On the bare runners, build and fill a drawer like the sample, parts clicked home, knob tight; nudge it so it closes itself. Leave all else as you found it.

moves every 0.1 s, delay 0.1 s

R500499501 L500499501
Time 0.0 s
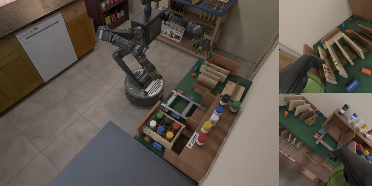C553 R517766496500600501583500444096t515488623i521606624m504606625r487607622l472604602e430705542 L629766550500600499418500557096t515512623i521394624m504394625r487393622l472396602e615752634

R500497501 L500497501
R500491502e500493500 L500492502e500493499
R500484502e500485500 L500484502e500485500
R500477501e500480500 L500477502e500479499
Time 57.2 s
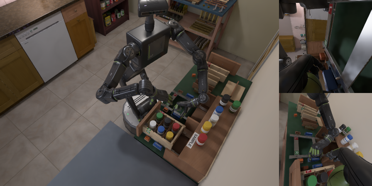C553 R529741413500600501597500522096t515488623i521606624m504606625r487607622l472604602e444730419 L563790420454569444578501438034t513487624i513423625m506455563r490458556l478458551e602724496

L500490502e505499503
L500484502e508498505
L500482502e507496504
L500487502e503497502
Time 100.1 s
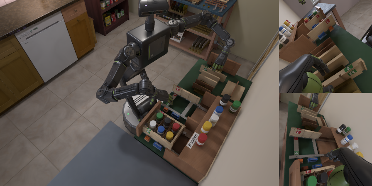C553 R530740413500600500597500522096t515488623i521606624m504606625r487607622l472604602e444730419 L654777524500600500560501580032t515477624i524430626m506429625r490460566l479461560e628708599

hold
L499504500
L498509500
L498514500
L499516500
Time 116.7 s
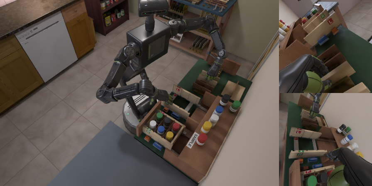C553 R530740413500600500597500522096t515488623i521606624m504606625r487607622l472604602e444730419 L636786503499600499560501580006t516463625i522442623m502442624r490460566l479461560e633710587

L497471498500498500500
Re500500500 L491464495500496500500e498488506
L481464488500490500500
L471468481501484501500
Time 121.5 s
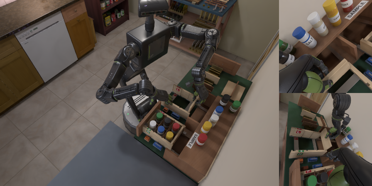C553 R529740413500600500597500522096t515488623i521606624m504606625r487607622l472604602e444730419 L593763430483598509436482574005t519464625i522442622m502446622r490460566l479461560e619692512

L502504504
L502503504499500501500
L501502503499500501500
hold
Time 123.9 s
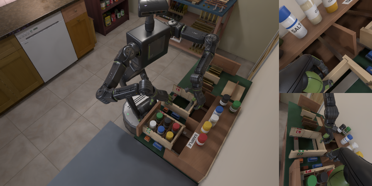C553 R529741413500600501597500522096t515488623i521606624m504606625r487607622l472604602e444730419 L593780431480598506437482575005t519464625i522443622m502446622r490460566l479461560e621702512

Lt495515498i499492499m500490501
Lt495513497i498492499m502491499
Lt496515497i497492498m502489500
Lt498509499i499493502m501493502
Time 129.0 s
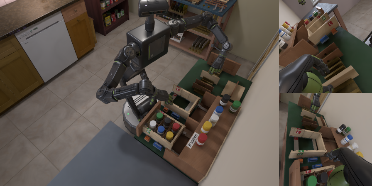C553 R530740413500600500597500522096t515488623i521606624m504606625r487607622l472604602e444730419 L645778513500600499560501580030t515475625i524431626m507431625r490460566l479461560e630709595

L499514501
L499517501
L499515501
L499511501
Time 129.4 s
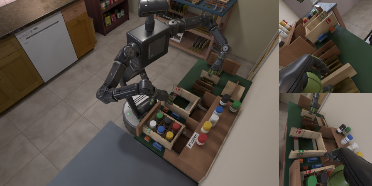C553 R530740413500600500597500522096t515488623i521606624m504606625r487607622l472604602e444730419 L645785513499600499560501580030t515475625i524431626m507431625r490460566l479461560e630710593

L499505501
hold
L499499500
hold
Lt501492500i497507500m497507500
Lt504474495i497516495m497513497
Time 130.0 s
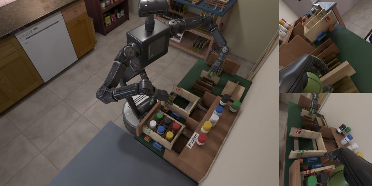C553 R530740413500600500597500522096t515488623i521606624m504606625r487607622l472604602e444730419 L645786513499600499560501580030t515475625i524431626m507431625r490460566l479461560e631711593

Li498517495m498513497
Li499517494m500514496
Lt503476492i499517493m501513495
Lt503470488m501513495
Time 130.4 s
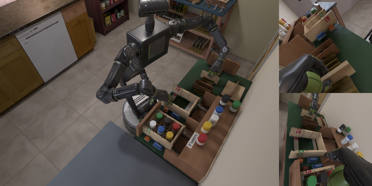C553 R530740413500600500597500522096t515488623i521606624m504606625r487607622l472604602e444730419 L645786513499600499560501580007t517463624i522442624m504441624r490460566l479461560e631711593

Lt503466485i498516493
Lt503465482i498517492
Lt503466483m501513494
hold
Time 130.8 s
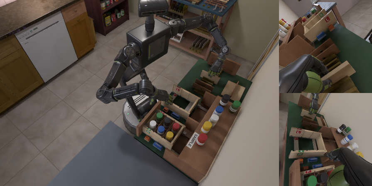C553 R530740413500600500597500522096t515488623i521606624m504606625r487607622l472604602e444730419 L645786513499600499560501580006t517462625i521441624m504441625r490460566l479461560e631711593

hold
L499491500
L498482500
L495471498500498500500
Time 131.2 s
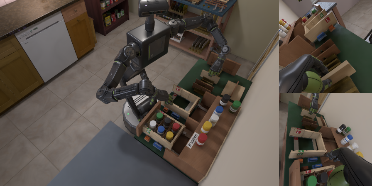C553 R530740413500600500597500522096t515488623i521606624m504606625r487607622l472604602e444730419 L645783513499600499560501580006t517462625i521441624m505441625r490460566l479461560e630710594

L490465495500495500500
L476468488501490500500e497492509
L464476481501485500500e496493507
L458480476501482501500e498494503
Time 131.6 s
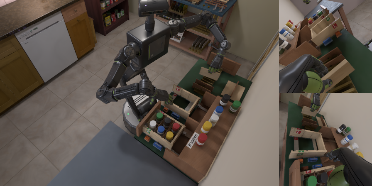C553 R530740413500600500597500522096t515488623i521606624m504606625r487607622l472604602e444729419 L636771508500600500548500587006t518462625i521441624m505441625r490460566l479461560e628707598

L457481476501481501500e500496498
L456481476501480501500e503495493
L456482477501480501500e506493487
L456483476500481501500e509489477
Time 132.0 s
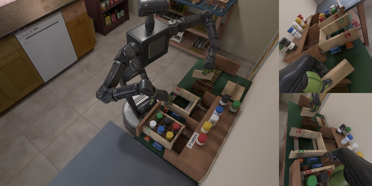C553 R530740413500600500597500522096t515488623i521606624m504606625r487607622l472604602e444730419 L617763498498600502522499597006t518462625i521441624m505442625r490460566l479461560e630705595

L457484476500481501500e511488469
L457485476501480501500
L457486477501480501500
L457488477500480501500
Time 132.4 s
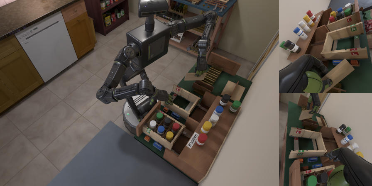C553 R530740413500600500597500522096t515488623i521606624m504606625r487607622l472604602e445730419 L599757488497600503495497600006t518462625i521441624m505442625r490460566l479461560e635699578

L457490476500480501500
L457491476501481502500
L456492477501481502500
L456493477501480501500
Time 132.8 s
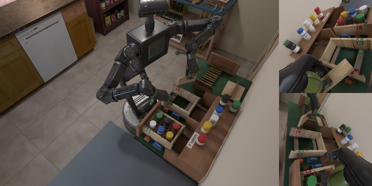C553 R529741413500600500597500522096t515488623i521606624m504606625r487607622l472604602e444730419 L581754477495600503468495595006t518462625i521441624m505442625r490460566l479461560e635693548

L456494477501480501500e471485420
L456495478501481501500e464487427
L457496478501482501500e459491435
L459499480501483501500e457497444
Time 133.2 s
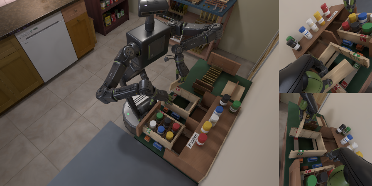C553 R529741413500600501597500522096t515488623i521606624m504606625r487607622l472604602e444730419 L562753467493600503442493581006t518462625i521441624m505442625r490460566l479461560e621688516

L465502483500484500500e460501455
L478509490500490500500e474506472
L492514497e491509488
L500510501e500506497
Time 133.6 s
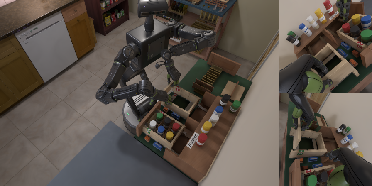C553 R529741413500600501597500522096t515488623i521606624m504606625r487607622l472604602e444730419 L552756461493600503431493572006t518462625i521441624m505442625r490460566l479461560e609690503

hold
hold
hold
L499500502501498498500
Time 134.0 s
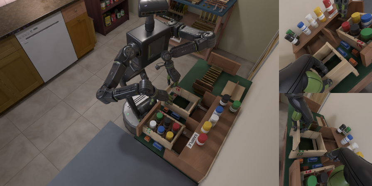C553 R529741413500600501597500522096t515488623i521606624m504606625r487607622l472604602e444730419 L552757461492600503431493572006t518462625i521441624m505442625r490460566l479461560e609690502

L499501502503497495500
L500502502503497494500
L500502502503497494500
L500504502
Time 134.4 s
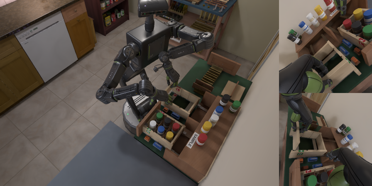C553 R529741413500600501598500522096t515488623i521606624m504606625r487607622l472604602e444730419 L552759462500600507427495568006t518462625i521441624m505442625r490460566l479461560e604690499

L500505502
L500505502
L500505501e501511498
L499504500e500514497
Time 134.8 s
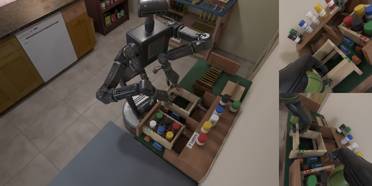C553 R529741413500600501597500522096t515488623i521606624m504606625r487607622l472604602e444730419 L552761462501600507427495568006t518462625i521441624m505442625r490460566l479461560e604692498

L499502499e499514497
L498503500
L499504501499500501500
L500505502498500502500e503500502
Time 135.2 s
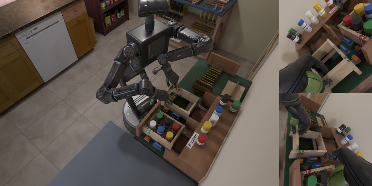C553 R529740413500600500597500522096t515488623i521606624m504606625r487607622l472604602e444730419 L552762462500600507427496568006t518462625i521441624m505442625r490460566l479461560e605696497

L501504503497500502500e504497503
L501503504498500502500e504497503
L502502503499500501500
L501502502
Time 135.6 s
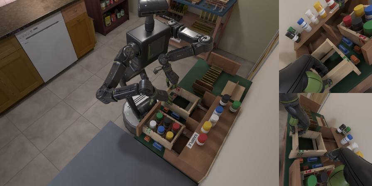C553 R529741413500600501598500522096t515488623i521606624m504606625r487607622l472604602e444730419 L552764462498600504427496568006t518462625i521441624m505442625r490460566l479461560e606695498

L500500502
hold
hold
L500505501
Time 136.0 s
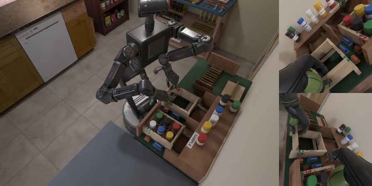C553 R529741413500600501597500522096t515488623i521606624m504606625r487607622l472604602e444730419 L552764462498600504427496568006t518462625i521441624m505442625r490460566l479461560e606695498

L500512501
L500518501
L500521501
L500522501499500500500
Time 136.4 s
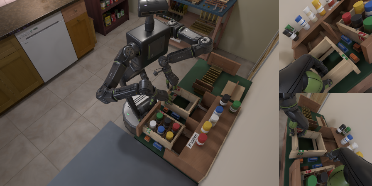C553 R529740413500600500597500522096t515488623i521606624m504606625r487607622l472604602e444730419 L552770462498600504427496568006t518462625i521441624m505442625r490460566l479461560e606699497

L500522501
L500520501e499519498
L501517501e503523500
L501514501e502519501
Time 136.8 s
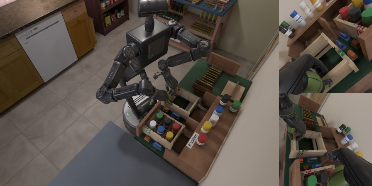C553 R529741413500600501597500522096t515488623i521606624m504606625r487607622l472604602e444730419 L552779462498600503427496568006t518462625i521441624m505442625r490460566l479461560e606707497

L501511501
L501507502
hold
L501504501
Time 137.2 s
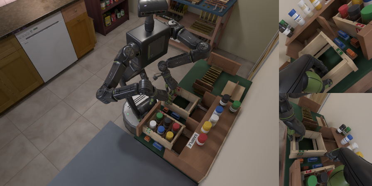C553 R529740413500600500597500522096t515488623i521606624m504606625r487607622l472604602e445730419 L552780462498600502427497568005t518462625i521441624m505442625r490460566l479461560e606709497

L501501501
L501501502
hold
hold
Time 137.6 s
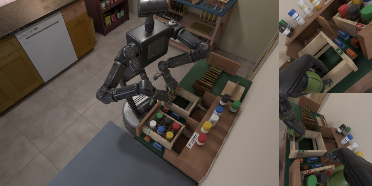C553 R529741413500600501597500522096t515488623i521606624m504606625r487607622l472604602e445730419 L552780462498600503427496568006t518462625i521441624m505442625r490460566l479461560e606709497

Lt496504498i500492499m501490499
Lt496515498i499492499m501491499
L501501501t497514498i498492499m501491499
Lt497519498i499491499m500494500
Lt498505500i500497501m499499501
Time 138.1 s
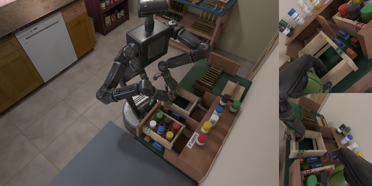C553 R529741413500600501597500522096t515488623i521606624m504606625r487607622l472604602e445730419 L553780462498600503427496568026t515474623i520433623m506433624r490460566l479461560e606709497

Lt498498501i501501502m498501501
Lt499493502i501506501m499503501
Li501504502m499502501
Lt499497501
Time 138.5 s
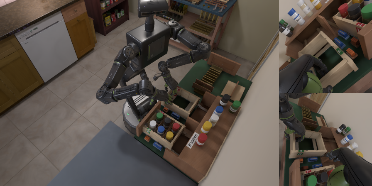C553 R529740413500600501597500522096t515488623i521606624m504606625r487607622l472604602e444730419 L553780462498600503427496568026t513474624i521434624m504433625r490460566l479461560e606709497

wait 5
L500499502
hold
L501499502
hold
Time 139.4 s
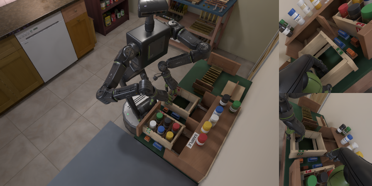C553 R529741413500600501597500522096t515488623i521606624m504606625r487607622l472604602e444730419 L553780462498600503427496568023t512472624i521434626m504434625r490460566l479461560e606709497

hold
hold
L500492502t503502500i503498500m502498500
L502484502
